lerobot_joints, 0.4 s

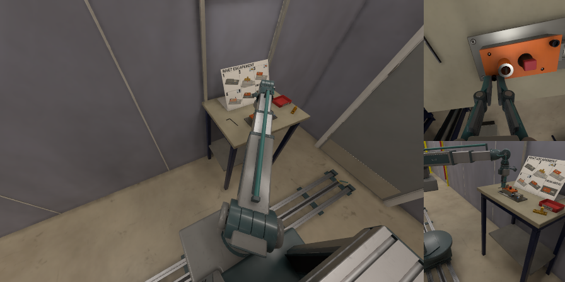R joints 42 97 116 116 0 -96 -34, 565 -455 915, 0 0 -100, -14 -99 0, 8. Torso joints 573. Base. Camera 24 137 1558, 58 -27 -77, -43 -90 0
{"j1.pos": 41.6, "j2.pos": 96.5, "j3.pos": 116.0, "j4.pos": 116.0, "j5.pos": 0.3, "j6.pos": -96.5, "j7.pos": -33.6, "grip.pos": 9, "t1.pos": 573.4, "forward.pos": 0.0, "left.pos": 0.0, "turn_left.pos": 0.0}

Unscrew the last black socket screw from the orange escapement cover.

{"j1.pos": 41.5, "j2.pos": 96.6, "j3.pos": 115.7, "j4.pos": 115.7, "j5.pos": 0.2, "j6.pos": -96.5, "j7.pos": -25.0, "grip.pos": 24, "t1.pos": 573.5, "forward.pos": 0.0, "left.pos": -0.2, "turn_left.pos": 0.0}
